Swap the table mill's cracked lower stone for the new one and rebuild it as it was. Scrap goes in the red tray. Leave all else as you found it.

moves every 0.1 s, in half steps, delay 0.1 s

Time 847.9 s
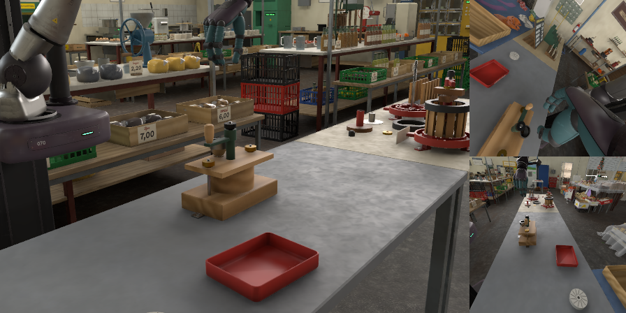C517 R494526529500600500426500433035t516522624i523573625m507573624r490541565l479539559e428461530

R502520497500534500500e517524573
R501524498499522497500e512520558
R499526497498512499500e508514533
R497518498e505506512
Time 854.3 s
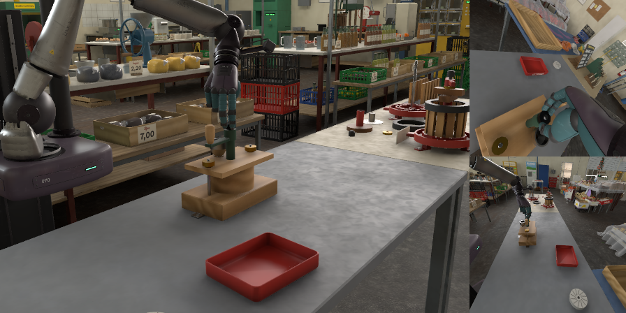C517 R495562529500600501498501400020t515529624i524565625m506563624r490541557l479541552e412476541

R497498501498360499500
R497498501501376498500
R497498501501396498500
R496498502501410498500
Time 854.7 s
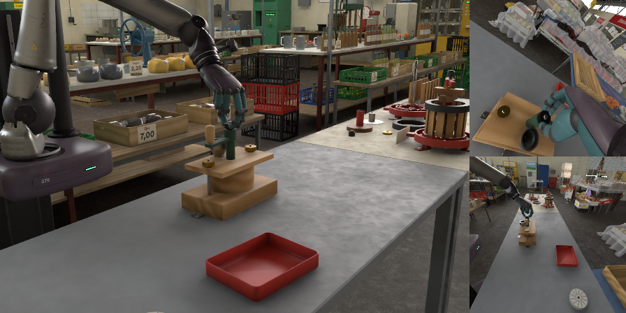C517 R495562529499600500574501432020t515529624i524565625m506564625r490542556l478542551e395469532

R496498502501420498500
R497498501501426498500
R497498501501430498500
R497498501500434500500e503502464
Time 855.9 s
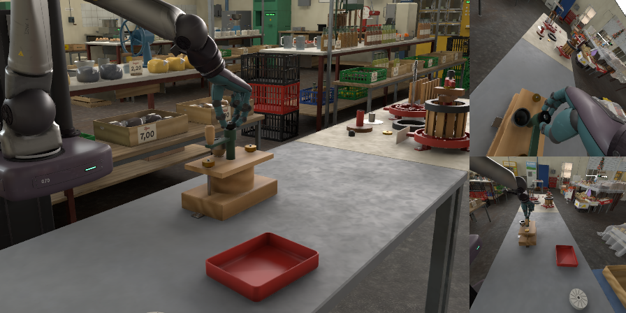C517 R495562529500600499580501561020t514529624i524565625m506564625r490542556l478542551e398472510

R496498502503356499500
R496498502500356500500
R495498501500356500500
R495498501499356502500
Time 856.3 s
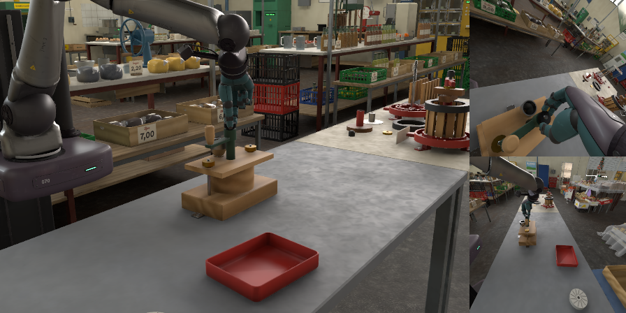C517 R495562529501600500496500600020t514529624i524564625m506564625r490542556l478542551e415483497

R496498500499372502500
R496498500499396502500
R495498501499432502500
hold
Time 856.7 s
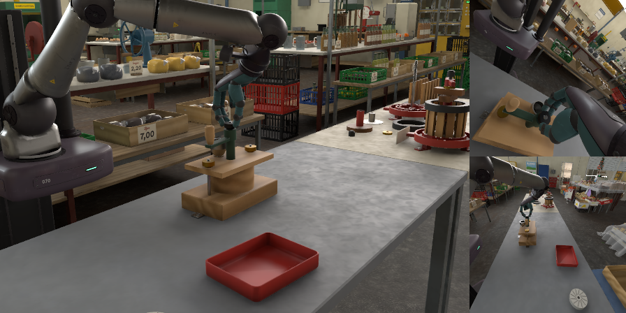C517 R495562529501600501426500567020t514528624i524564625m506563625r490542556l478542551e432495497

R496498500497488501500
hold
hold
Rt504526491r500501499
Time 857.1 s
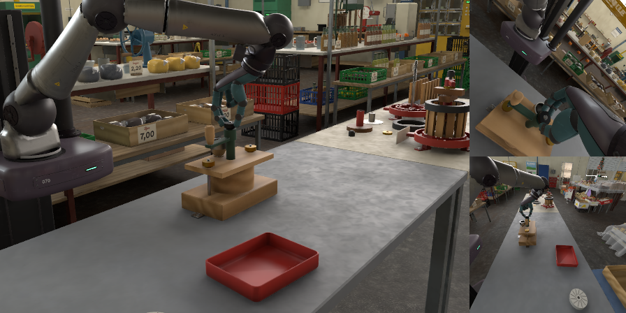C517 R495562529501600501417500555020t514528624i524564625m506563625r490542556l478542551e435497498

R496496500t502513497i498493498m500495498
R496496500497506501500t500499500i500501500m500501500r500499500
R496496500497524501500t500498500i500502500m500503500r500499501
R497496501497550501500t500497500i501504500m500504500
R497498501498588499500t501493499i500508500m500509500r500499502l500499502e446460484
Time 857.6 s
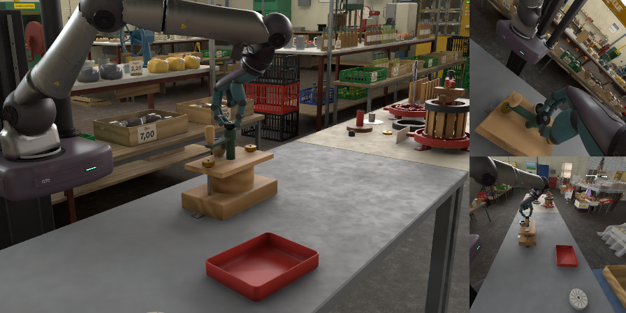C517 R495562529500600500421500562025t514525624i524566625m506565625r490542556l478542551e434496498

R498498499500618500500i500506500l500499503
R497498498501636498500t501496500r500499506l501498506
R497498498501642498500t501500500i499501500r500499504l500499504
R498498499500644500500m501500500r500500503l500500503
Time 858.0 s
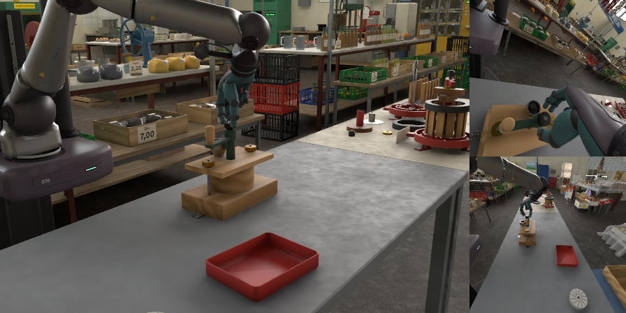C517 R495561529500600499480501598039t515519624i524572625m506573625r490540561l478540556e422488495

R498500499500644500500t500501500r500500502l500500502
R498500499501644498500r500500502
R498500496499642497500r500500502
R498498496499622497500r500500502l501500501
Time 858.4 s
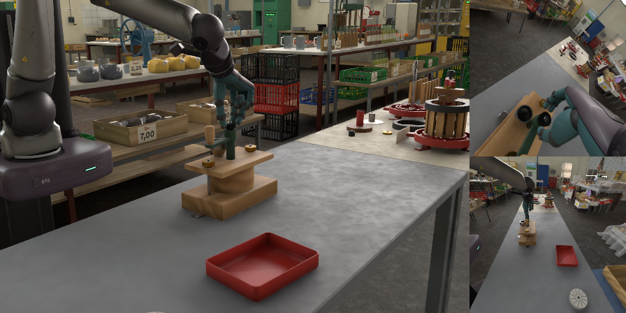C517 R495562529499600500562501578038t515520624i523573625m507573625r490540564l478540558e403475505

R497498498499600497500r500500502
R497498498499584497500l501499501
R497498498498578499500
R497496501498572499500
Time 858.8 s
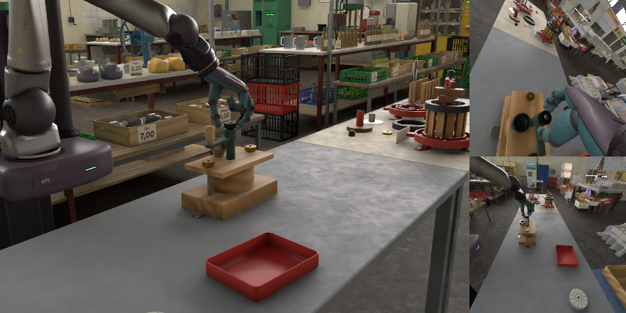C517 R494562529499600500596501527038t515520624i523573625m507573625r490540566l479539559e392469519

R499496502500568500500
R499496502501568498500
R498498499501568498500
R498498499498574499500
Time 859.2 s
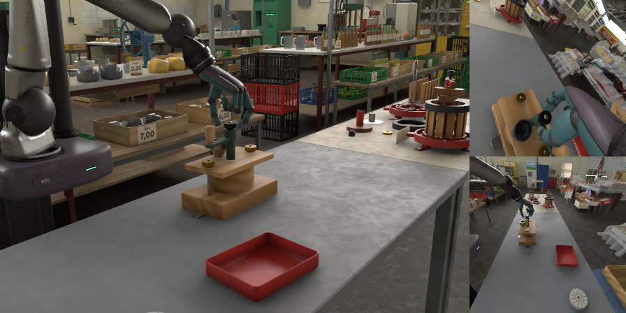C517 R494562529499600501599501486038t515520624i523573625m507573625r490540566l479539559e389468526

R498498499498580499500
R501496498498586499500
R499498497498602499500
R499498497498622499500
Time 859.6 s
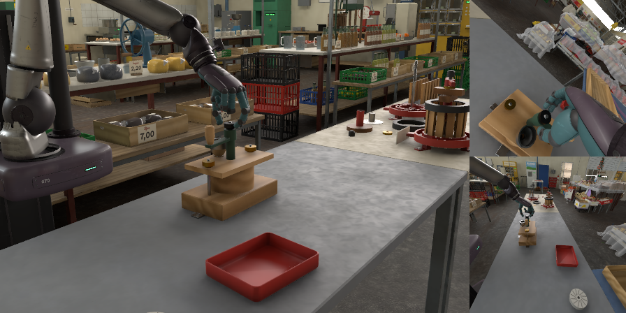C517 R494562529499600501581501441038t515520624i523573625m507573625r490540566l479539559e392468530

R498500499498636499500
R498500499498642499500
R497500501500644500500
R496500502502644501500
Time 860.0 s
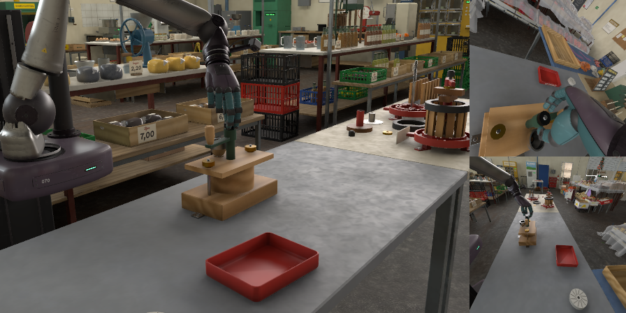C517 R495562529501600500512500401038t515520624i523573625m507573625r490540566l479539559e407473537

R496500502501644503500
R497502501501642503500
R497502501501624503500
R497500501502600501500
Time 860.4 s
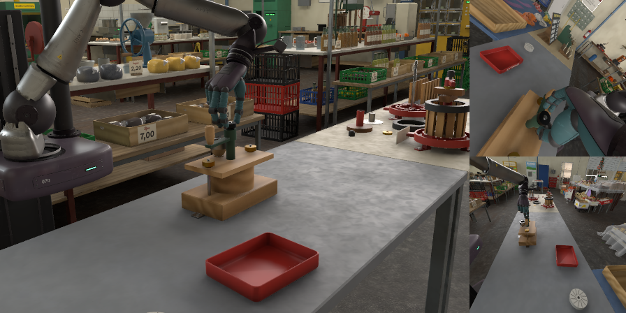C517 R495561529501600499440500420038t515520624i523573625m507573625r490540566l479539559e425483542

R496500500504564500500
R496500500504532500500
hold
hold
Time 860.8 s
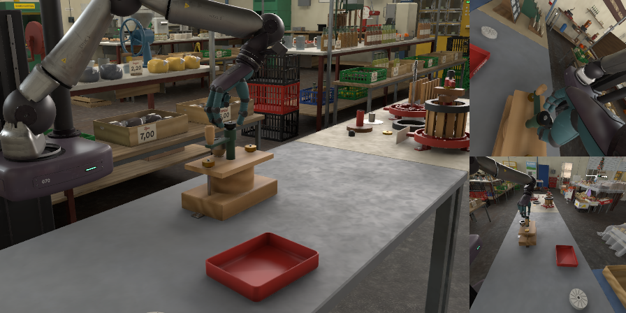C517 R495562529500600500410500456038t515520624i523573625m507573625r490540566l479539559e433489541

R497498501500500500500
Rt500502500i500499500m500498500
Rt500504500i500497500m500496500
Rm500496500
Rt500503500i500497500m500496500
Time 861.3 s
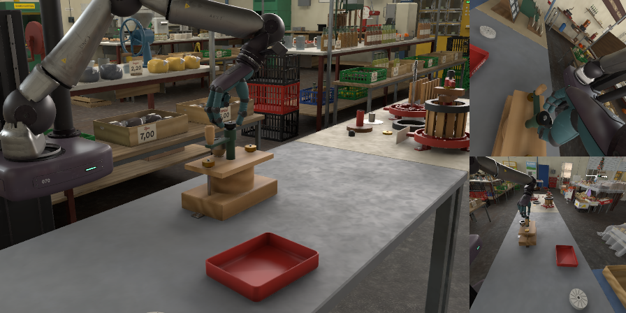C517 R494562529500600500410500457033t515523624i523571625m507570625r490540566l479539559e433489541

Rt500503500i500497500m500496500
Ri500497500m500496500
Rt500503500i500497500m500496500
Rt500498500i500497500m500496500
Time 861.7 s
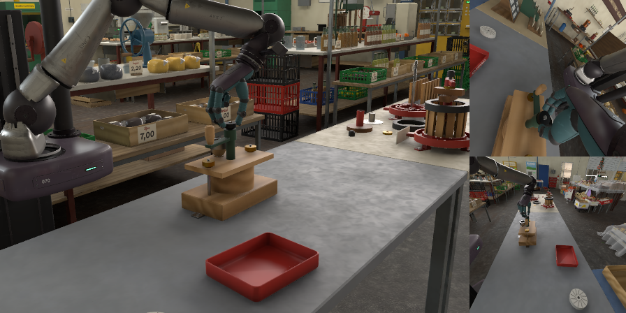C517 R495562529500600500410500457026t515525624i523567625m507566625r490540566l479539559e433489541

Ri500497500m499500500
Ri500496500m500501500
Rt500502500i500501500m500499500
Rt501514498i499496499m500493498r500500498l500500499
Rt502524494i499491497m499488496r500500497l500500497
Rt502522493i499490497m499489495
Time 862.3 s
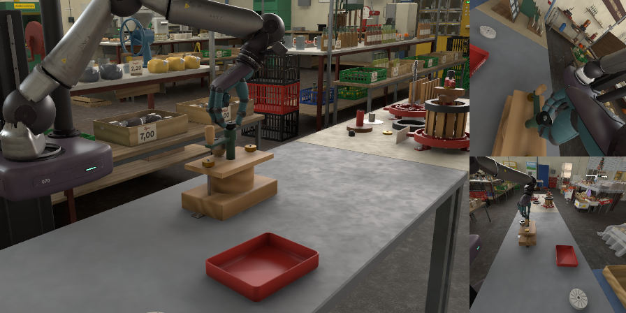C517 R494562529500600500410500457024t515526624i523565625m506564625r490540566l479539559e433489541

Rt501519494i499490497r500500497l501501497
R498498499500484500500t501519494m500489495r500500497
R498498499500460500500m500489496l501501498
R498498499501424498500t501520494i498490497r500500497l500500498
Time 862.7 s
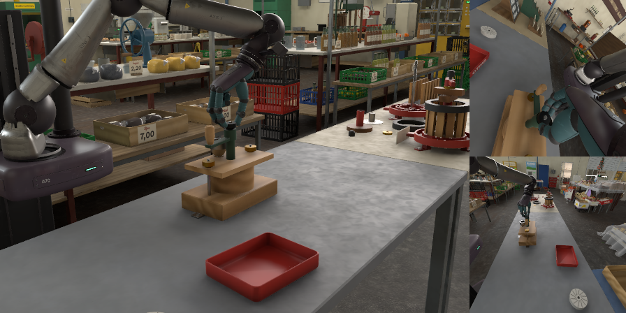C517 R495562529500600500410500456021t516527624i524564625m506563625r490540562l479540556e433489541

R498498499501392498500t501522493i498489497m500487495l500500498
R498498499500368500500t501523492r500501497l500500498
R498498499498358499500t501526491i498487496m500485494l500501498
R499498502498356499500
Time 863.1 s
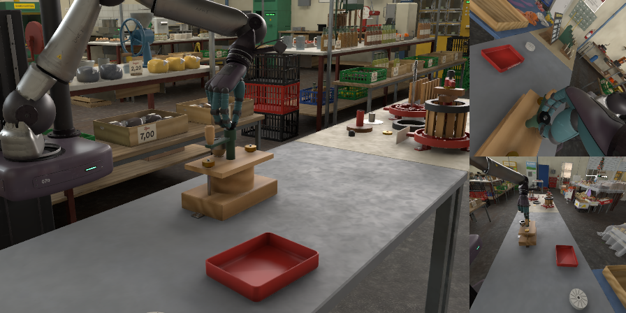C517 R495562529500600501450501413021t516527624i523564625m506563625r490540559l479540553e423482542

R499498502498358499500r500501499l500501499
R499498502500358500500l500501499
R499498502501358498500r499501499
R498498503501370498500
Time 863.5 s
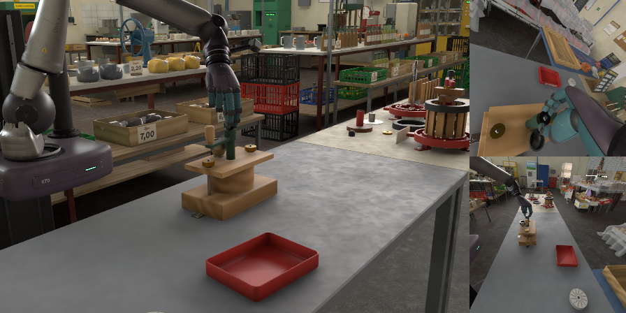C517 R495562528499600500535501406021t515527624i523563625m507563625r490541557l478542551e404472536

R496498502499390497500
R496500502501406498500r500502499
R496500502501416498500
R496500502503424499500
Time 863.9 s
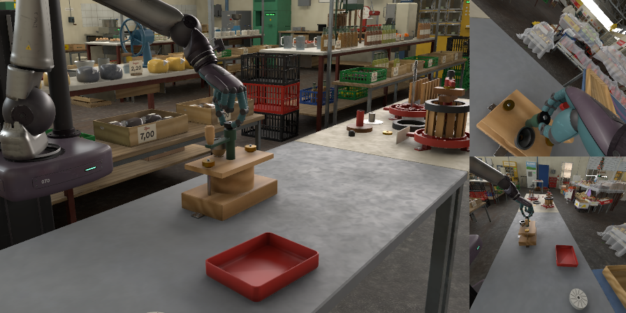C517 R495562528499600500588501453021t515528624i523564625m507564625r490542556l478542551e391468530

R496500502502430501500
R496500502502432501500
R496500502502432501500e508502458
R496500502503428499500
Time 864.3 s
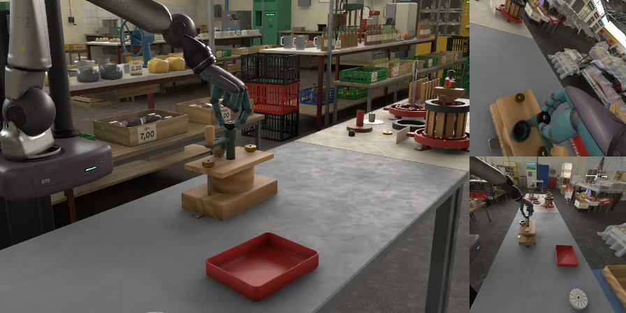C517 R495562529499600499600501496021t515528624i523564625m507564626r490543556l478542551e389468526

R496498502503424499500
R496498502504422500500
R496498502503408502500
R496498502503388502500
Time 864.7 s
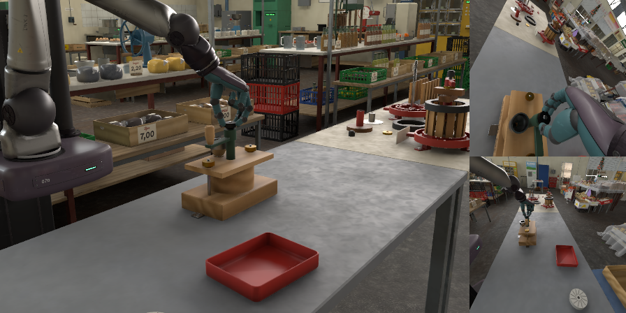C517 R495562529500600498592501540021t515528624i523564625m507564626r490543556l478542551e392469517

R496498502503368502500e585550404
R496498502505360503500
R495498501503356502500
R495498501503356502500
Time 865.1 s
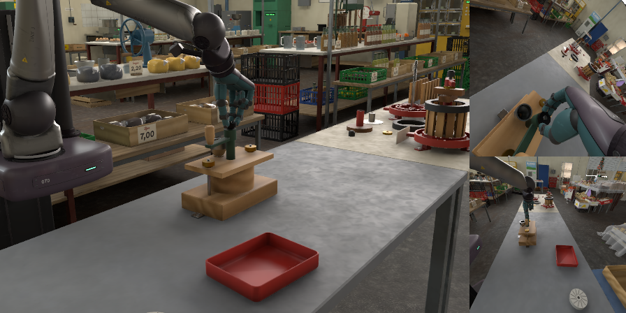C517 R495561529500600498540502592021t515527624i523563625m507563625r490543556l478542551e405477501

R496498500502356501500t503527490i499489496
R496498500502358501500
R496498500501372503500
R496498500499396502500
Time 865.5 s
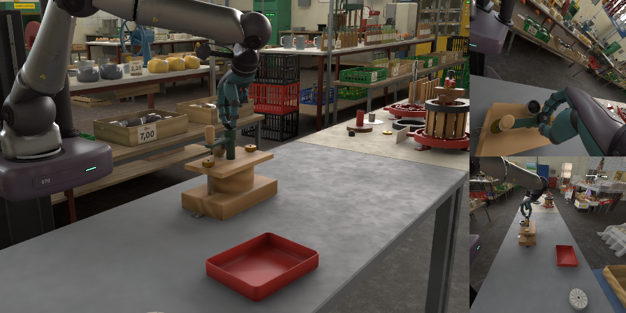C517 R495561529501600500455501589021t515527624i524563625m507563625r490543556l478542551e425491494

R496498500499430502500
R496498500499462502500
hold
hold
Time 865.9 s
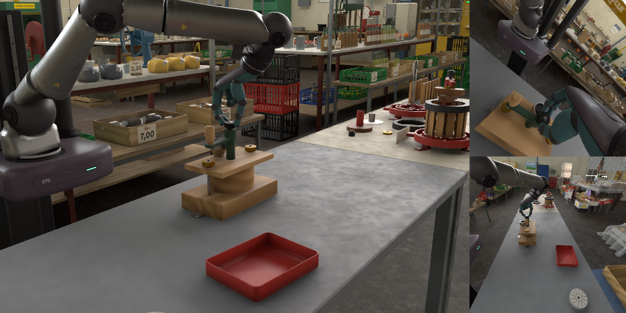C517 R495561529501600500417500556021t516527624i524563625m507563625r490543556l478542551e435498497

hold
R497498501500502500500t501521493i499492497m499489495
R497496501500508500500t500507498i500497499m499496498
R497496498500526500500t500499500i500501500m500501500
R497496498500552500500t500497500i500503500m500503500
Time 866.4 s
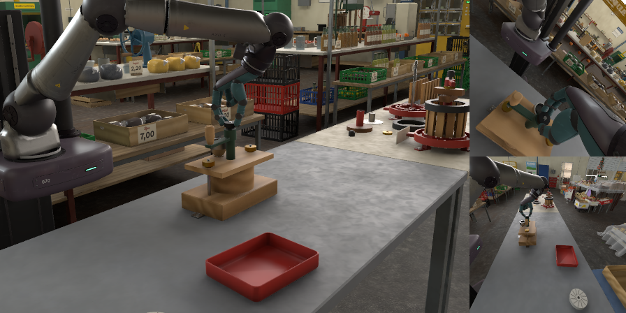C517 R495561529500600500417500556022t516526624i524563625m507563625r490543556l478542551e435498497

R497498498500588500500t500496500i500505500m501505500
R497498501500616500500t500493500i499510500m500510499r500498504l501498503e419440484
R497498501501634498500t500496500i500507500r500499503l500499503
R497498501501642498500t500499500m499505500r500498507l501498505
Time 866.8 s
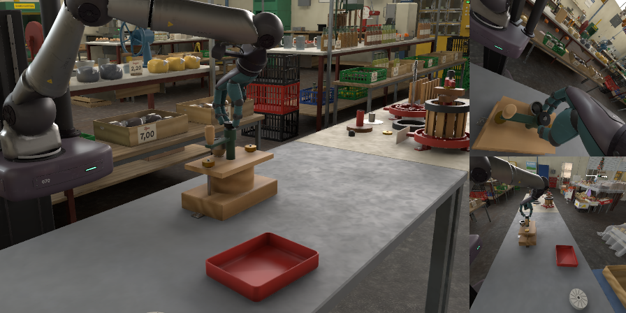C517 R495561529500600499450500586033t515521624i524569625m507569625r490543557l478541552e427492494

R498498499501646498500m499500500r500499504l500499503
R498498499500646500500r500500504
R499498497500644500500r500500502l500500502
R498500496501640498500r500500502
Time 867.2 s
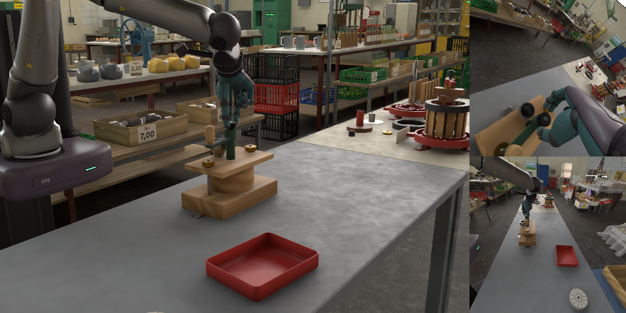C517 R495561529499600499523501597038t515520624i524573625m506574625r490541562l478540556e407478500

R497498498499622497500r500500502
R497498498499602497500r500500502l500500502
R498496499499588497500r500499501
R498498499499580497500r500499501l501500501
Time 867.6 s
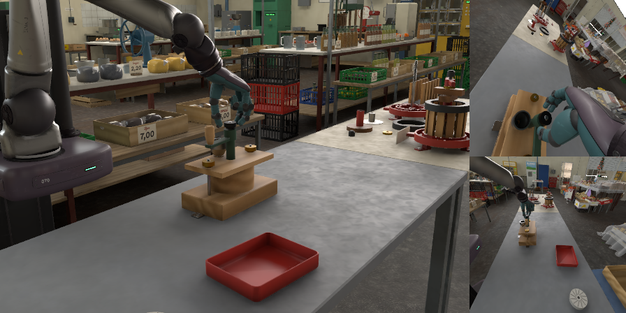C517 R494562529498600500590501544038t515520624i524573625m506573625r490541565l478539558e393470516

R497496501499574497500
R497496501498570499500
R497496501500568500500
R497498501500570500500
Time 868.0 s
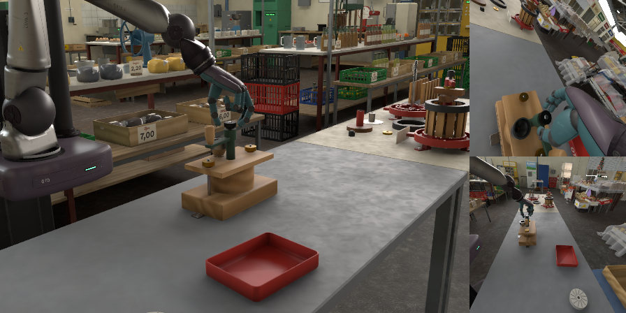C517 R494562529499600500600501499038t515520624i524573625m506573625r490540566l479540559e389468524

R498498499501576498500
R501498498499582497500
R501496498498588499500
R499498497498606499500
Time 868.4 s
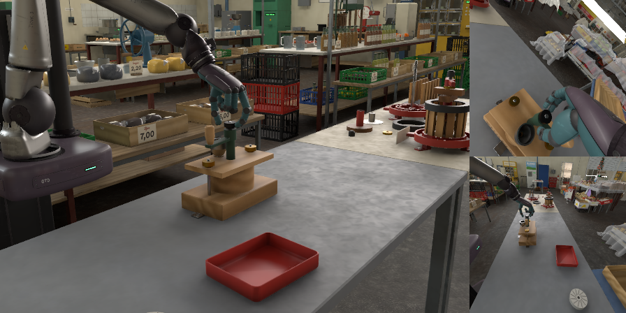C517 R494562529499600501590501456038t515520624i524573625m506573625r490540566l479540559e391468529

R498498499498624499500
R498500499498638499500
R497500501500642500500
R497500501499644502500
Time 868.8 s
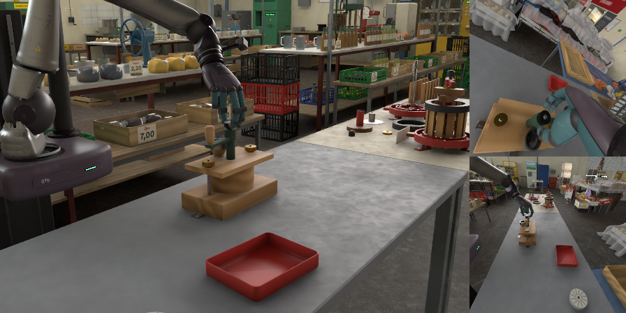C517 R495561529500600501540500408038t515520624i524573625m506573625r490540566l479540559e403471534

R497500501501644503500
R496502502501644503500
R496502500502640501500
R496500500502620501500
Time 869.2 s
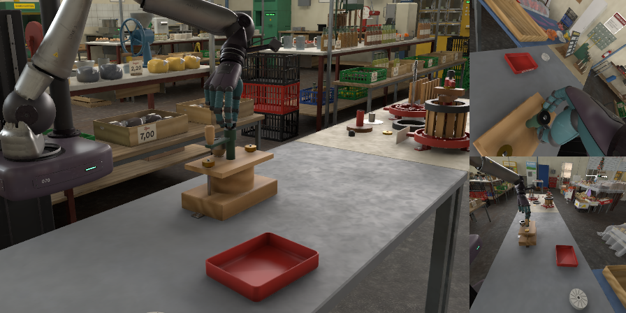C517 R495561529501600500455500411038t515520624i524573625m506573625r490540566l479540559e422481541

R497500501502594501500
R497500501502558501500
hold
hold
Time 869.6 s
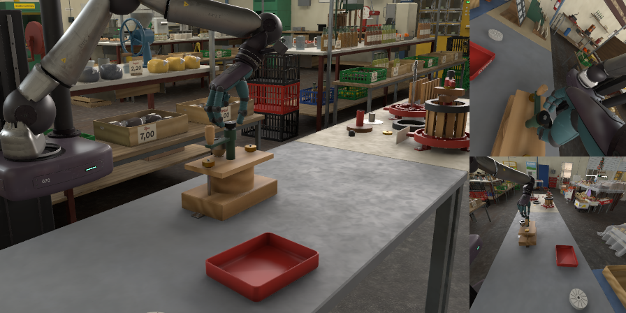C517 R495561529500600499411500454038t515520624i524573625m506573625r490540566l479540559e432488541

hold
hold
Rt500504500i500497500m500496500
hold
Rt500504500i500497500m500496500
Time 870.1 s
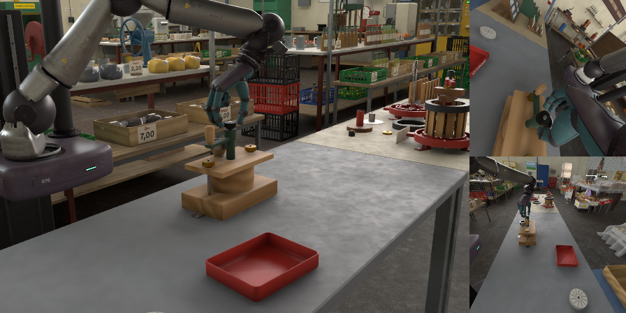C517 R495561529500600500410500457036t515521624i524572625m506572625r490540566l479540559e433489540

Rt500503500i500497500m500496500
Rt500503500m500496500
Rt500503500i500497500m500496500
Rt500504500i500497500m500496500
